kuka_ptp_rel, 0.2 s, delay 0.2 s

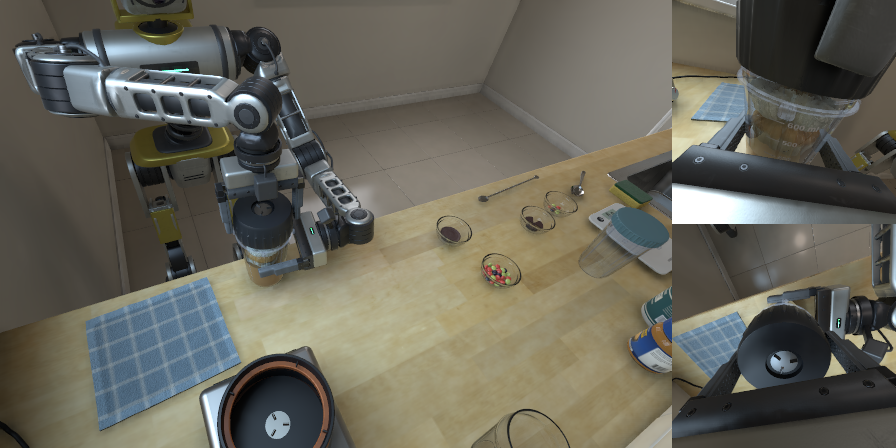R joints 108 -10 -97 43 -74 94 -123, 527 66 181, 7 -1 -100, 7 100 0, 110. L joints 45 12 -12 59 101 -96 101, 525 58 84, -15 -98 -13, -99 15 0, 86. Torso joints 421. Camera 929 -54 633, -56 38 -74, 45 89 12

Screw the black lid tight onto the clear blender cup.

R: PTP_REL {A1 -0.02, A2 -0.02, A3 0.00, A4 -0.07, A5 -0.01, A6 0.01, A7 -0.05}
L: PTP_REL {A1 0.03, A2 -0.02, A3 -0.01, A4 -0.07, A5 -0.01, A6 0.00, A7 -0.02}
L: GRIP(76.3)
